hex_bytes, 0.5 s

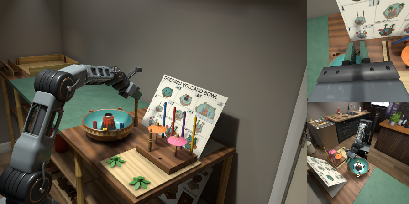R -54 454 1213, 57 63 53, 68 0 -73, 14. Base. Camera 668, 2 37 93, 100 -6 0

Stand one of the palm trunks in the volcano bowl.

7027FE8C57FD7DD7FAE8A800800800
